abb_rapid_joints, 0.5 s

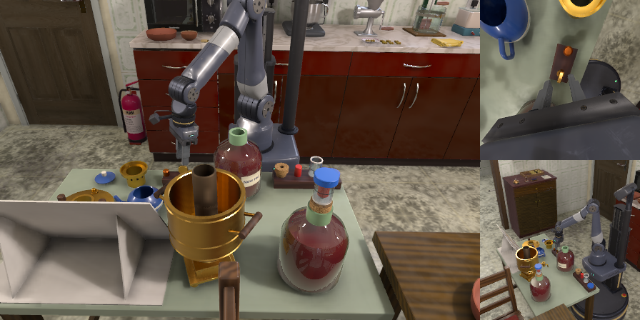R joints 41 15 107 -2 52 19, 328 -241 97, 6 -10 -99, -85 -52 0, 34. Torso joints 309. Base. Camera 1191 -65 672, -83 1 -56, 0 100 1
MoveAbsJ [40.9,15.4,106.8,-2.4,51.6,19.3], vmax, fine, tool0;
g_MoveTo 34.0;
Set_torso [309.2];
Set_base [0.0,0.0,0.0];

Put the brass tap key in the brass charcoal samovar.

MoveAbsJ [40.8,17.8,108.2,-2.5,47.7,19.4], vmax, fine, tool0;
